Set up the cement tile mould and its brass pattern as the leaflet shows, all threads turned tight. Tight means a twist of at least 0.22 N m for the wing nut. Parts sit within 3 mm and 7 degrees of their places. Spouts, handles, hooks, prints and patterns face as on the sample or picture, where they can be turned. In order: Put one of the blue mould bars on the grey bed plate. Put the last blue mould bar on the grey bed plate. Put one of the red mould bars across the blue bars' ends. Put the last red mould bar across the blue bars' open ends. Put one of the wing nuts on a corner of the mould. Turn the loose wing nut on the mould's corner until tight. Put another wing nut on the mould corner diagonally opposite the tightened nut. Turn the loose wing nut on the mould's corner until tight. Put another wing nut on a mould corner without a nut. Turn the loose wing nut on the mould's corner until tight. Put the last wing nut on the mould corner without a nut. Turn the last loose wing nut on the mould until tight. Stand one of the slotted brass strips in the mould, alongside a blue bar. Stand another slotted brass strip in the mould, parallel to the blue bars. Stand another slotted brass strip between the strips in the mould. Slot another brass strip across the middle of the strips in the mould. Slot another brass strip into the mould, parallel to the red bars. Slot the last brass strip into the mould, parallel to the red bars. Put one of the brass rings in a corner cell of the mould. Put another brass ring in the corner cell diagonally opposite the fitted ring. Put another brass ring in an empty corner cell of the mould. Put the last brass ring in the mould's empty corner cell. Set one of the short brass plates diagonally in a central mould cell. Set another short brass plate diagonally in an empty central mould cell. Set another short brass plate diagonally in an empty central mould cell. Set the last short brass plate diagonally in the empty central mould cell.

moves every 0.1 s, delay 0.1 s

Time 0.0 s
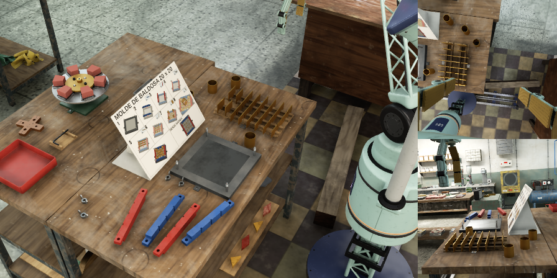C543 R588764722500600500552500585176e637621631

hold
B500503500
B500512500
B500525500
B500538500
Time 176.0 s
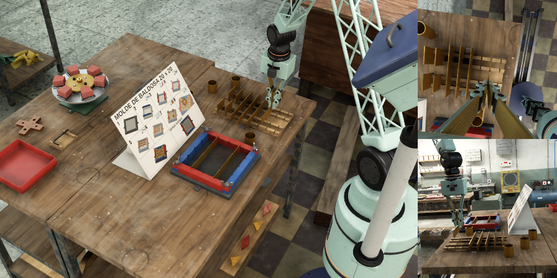C543 R565819654500600500586500449002e594635598

R460494458
R459497457
R459499457498500502500
R459500457497500502500
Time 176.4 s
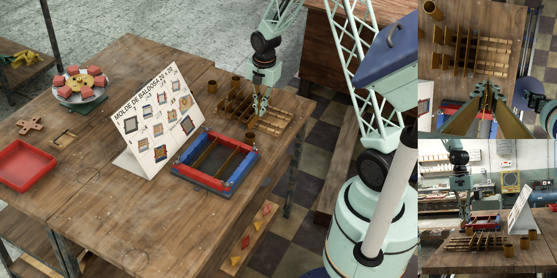C543 R549818637501600501586500448002e585632587

R459500457
R459500457497499502500
R459500457
R459500457
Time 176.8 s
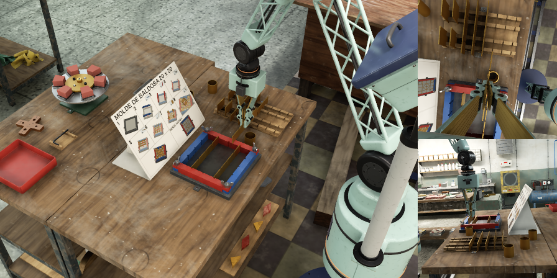C543 R534818621500600500586500449002e577631580

R459500457497500502500
R459500457
R461500460
R464501463498500502500
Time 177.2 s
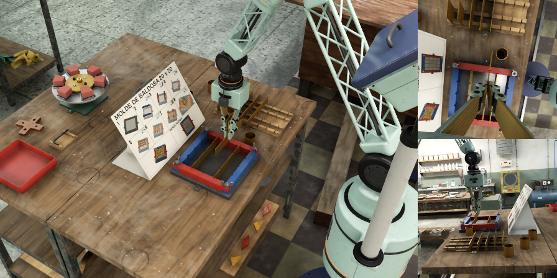C543 R516818602500600499586499449002e565632567

R473507472
R482514482
R491517492497500502500
R497516497498500502500
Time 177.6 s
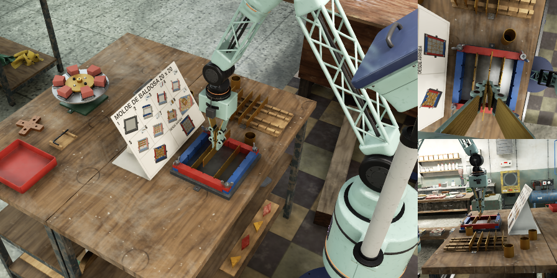C543 R507822593499600497586499449002e558635565

R500511500
R501505500
R501501500
hold
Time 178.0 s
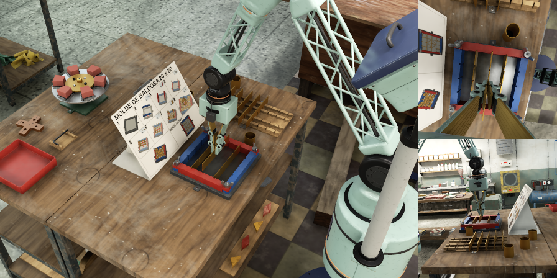C543 R508825593498600496586500449002e556636566

hold
hold
R500501501
R499503501
R499504500
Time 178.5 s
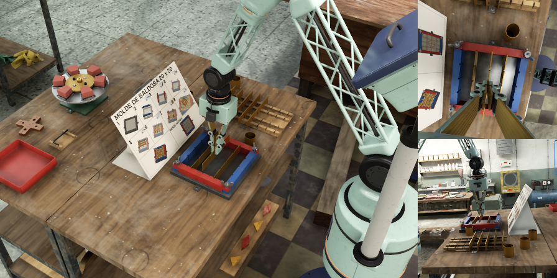C543 R508826593498600497586500449002e556637567

R500505500
R501504501
R501503502
R501503501
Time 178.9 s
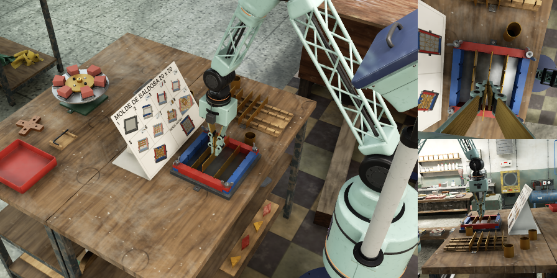C543 R508828593498600497586500449002e555638568

R500506500501500499500
R499509499502500498500
R499511498503500498500
R499512499
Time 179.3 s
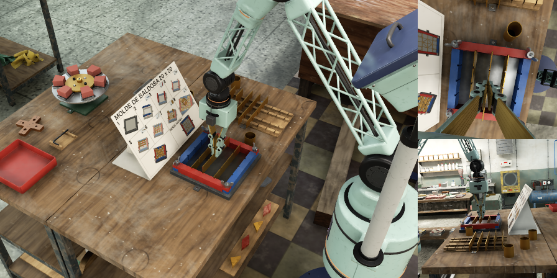C543 R507831593499600498586499449002e551640568

R500512499502500500500
R500509500
R500505500
hold
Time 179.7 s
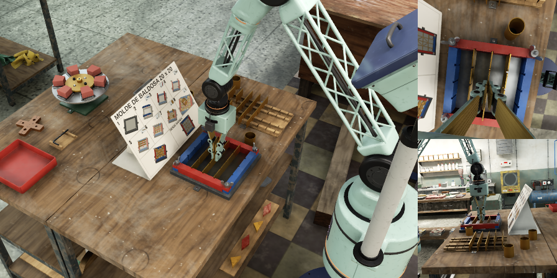C543 R507835593500600500586500449002e548643568

hold
hold
R500501500500500500514
hold
hold
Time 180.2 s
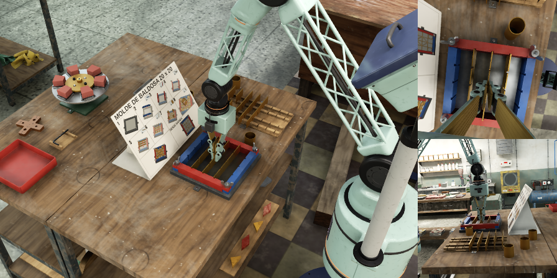C543 R507835593500600500586500449008e548643568

hold
hold
hold
R500495500
R501487502
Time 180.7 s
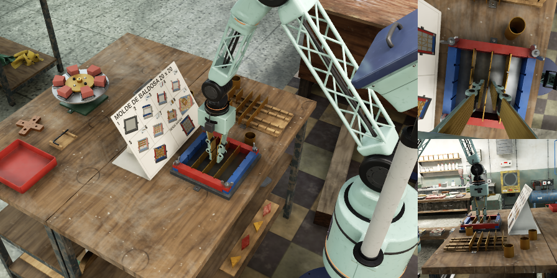C543 R507836593500600500586500449020e549643568

R505478509
R512473519
R519475531
R524482540
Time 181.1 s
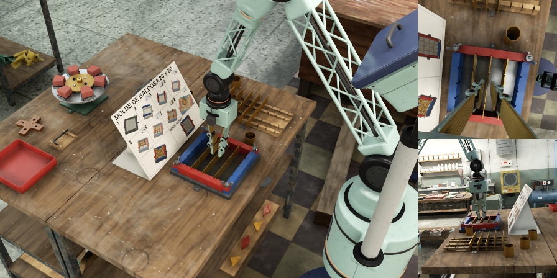C543 R510826598499600500586501449020e558636569

R527492545
R529498547
R529500547
R528501547
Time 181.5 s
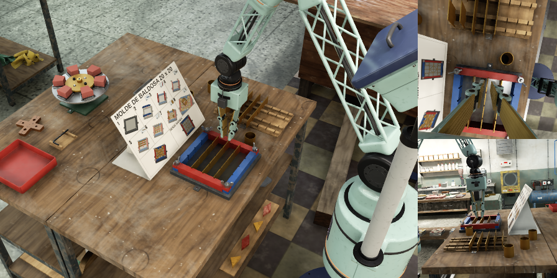C543 R522823616499600499586501449020e567636580

R529500547
R530500548
R529501548
R528502547
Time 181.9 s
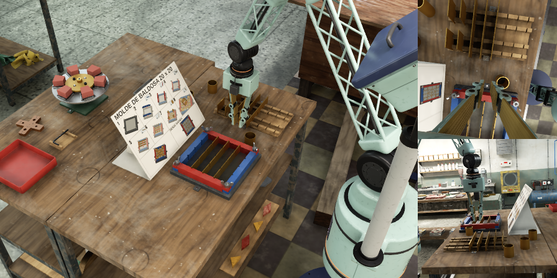C543 R533822636499600499586501449020e576638591

R528501547
R529501547
R527503544
R523508537
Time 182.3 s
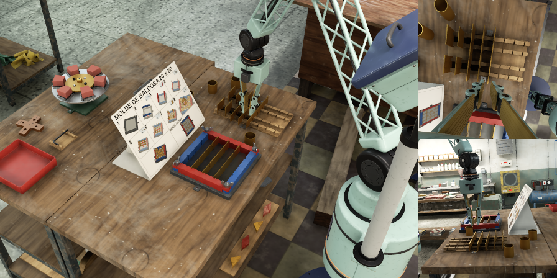C543 R545823655499600499586500449020e583641602

R515512526
R508514514
R503513505
R501509501
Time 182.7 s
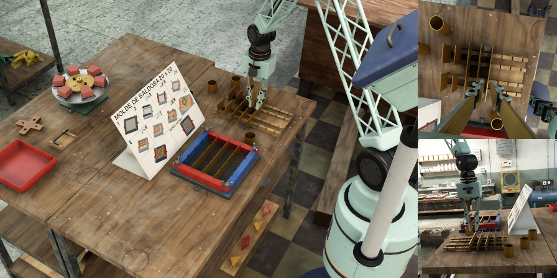C543 R550827664499600499586500449020e584645608

hold
R500500500
hold
hold
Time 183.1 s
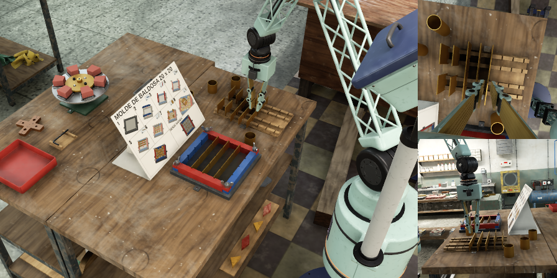C543 R550829665500600500586500449020e584646608

R500506500
R500512500
R500518500
R501519500
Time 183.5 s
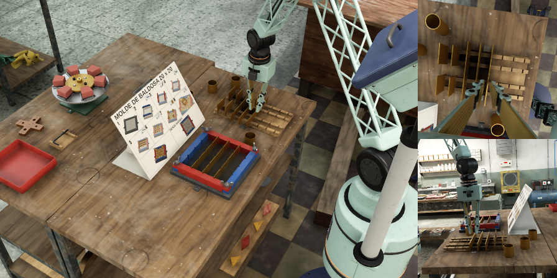C543 R550832665500600500586500449020e582648610

R501517500
R500513500500500500500
R500506500
hold
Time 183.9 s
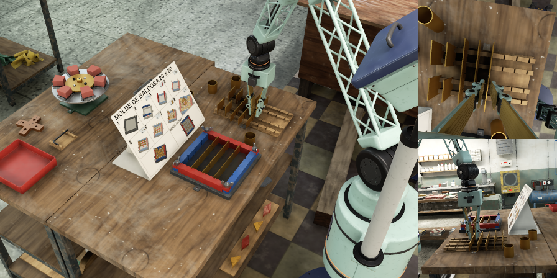C543 R550838665500600500586500449020e580652613

hold
R500500500500500500480
hold
hold
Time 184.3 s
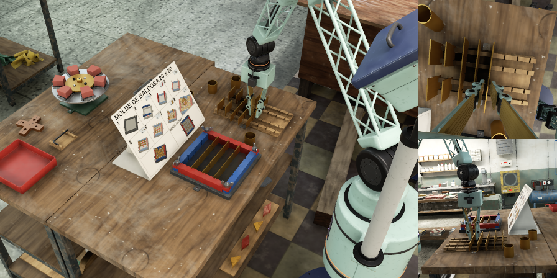C543 R550838665500600500586500449013e580652614

hold
hold
hold
hold
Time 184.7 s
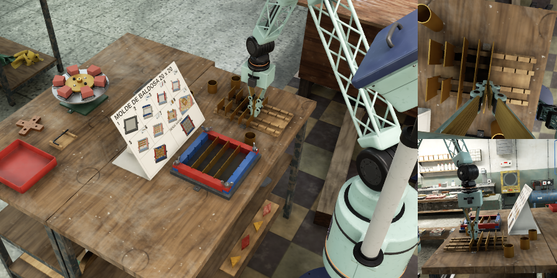C543 R550838665500600500586500449002e580652614

hold
R500491500
R500482500
R500471500
R499467499500499500500
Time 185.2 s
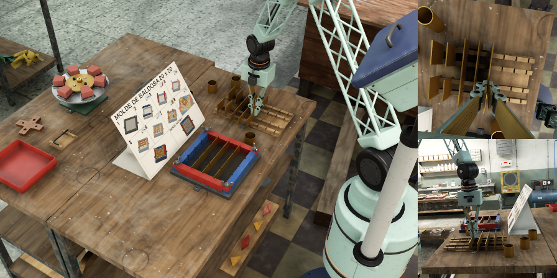C543 R550834665500600500586500449002e583648610

R497466494500496500500
R494470488500492500500
R487478474500485499500
R480484462500478499500
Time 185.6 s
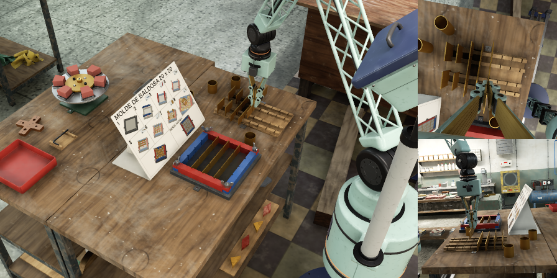C543 R549821661499600501590501456002e585640600

R476492454500473499500
R476495452499471500500
R475499451498470500500
R475499450498471500500
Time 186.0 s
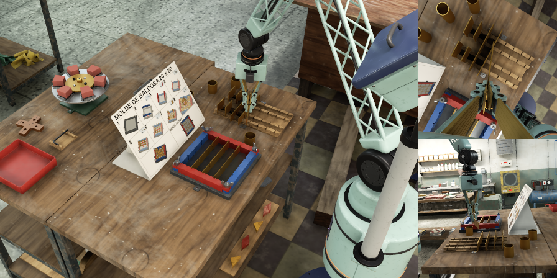C543 R539818643501600502600500493002e579635588

R474500451498471500500
R475500451498471500500
R475500451498471501500
R475500451498471501500
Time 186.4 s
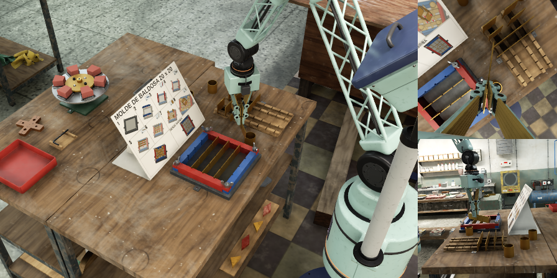C543 R529818622501600502594498534002e572632577

R475500451498470501500
R475500451498470500500
R477500453498472500500
R478501457498475501500
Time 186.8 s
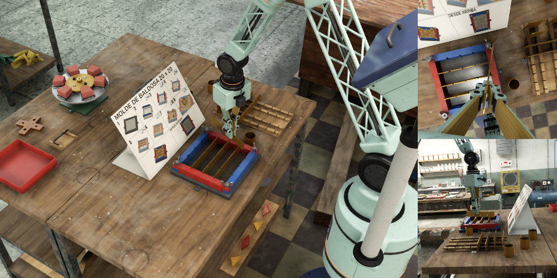C543 R519818602501600502571498570002e566631565

R483506467498481501500
R488510478498487501500
R494515490498493501500
R498514497
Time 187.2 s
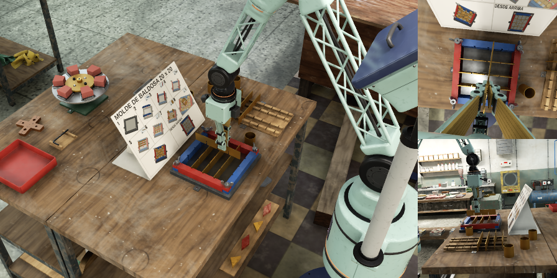C543 R513821590501600501552499586002e560632561

R500510501
R500504501
R501501500
hold
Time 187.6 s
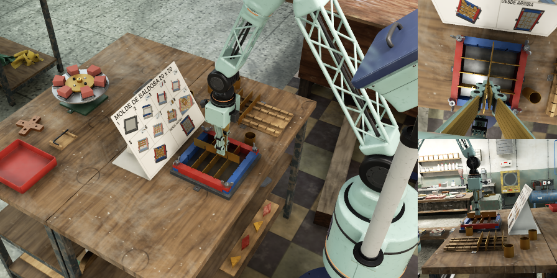C543 R513824590500600500551500586002e558634563

R500500500
hold
hold
R500501500
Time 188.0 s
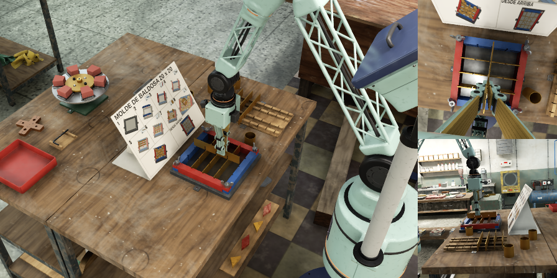C543 R513824590500600500551500586002e558634563

R501503499
R501505499
R500505500
R500505500
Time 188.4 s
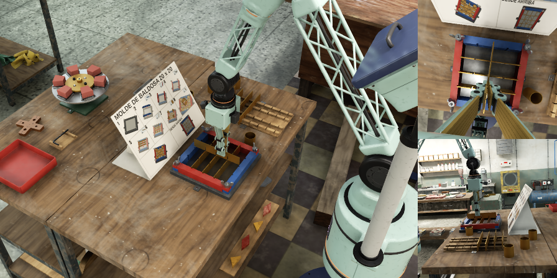C543 R513826589500600500551500586002e557635563

R500506500
R500506500
R500507500
R500508500
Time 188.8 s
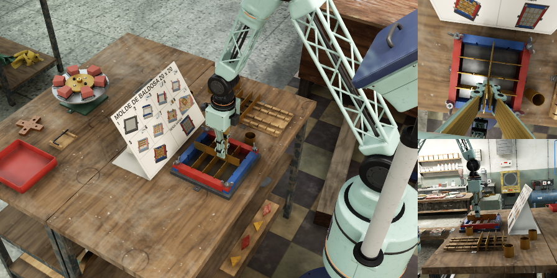C543 R513829590500600500551500586002e555637565

R500511500
R500513500
R500512500
R500509500
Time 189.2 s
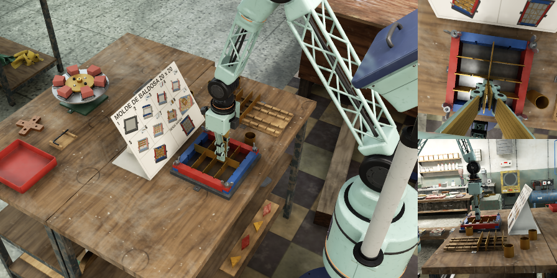C543 R513834589500600500551500586002e551640567

R500505500
hold
hold
hold
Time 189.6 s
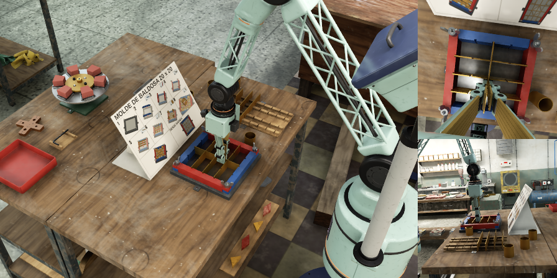C543 R513835590500600500551500586002e550641567

R500501500500500500514
hold
hold
hold
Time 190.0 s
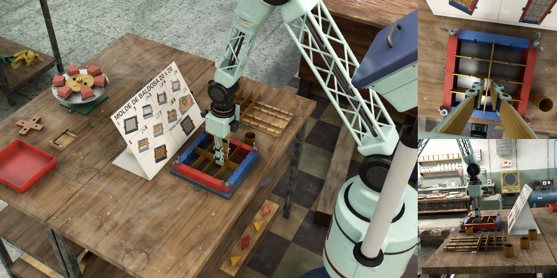C543 R513836590500600500551500586020e550641567

R500495501
R501486502500499500500
R503476507500496500500
R506471517500490500500
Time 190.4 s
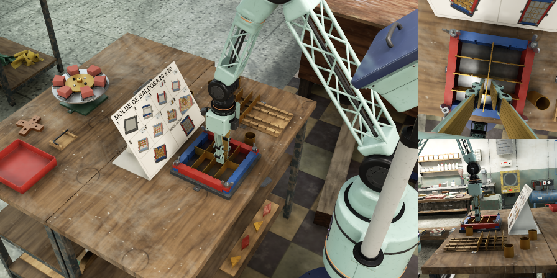C543 R513831591500600500549500587020e554638566

R511474531500483500500
R516484543499476500500
R519494551500472499500
R519500554500470499500
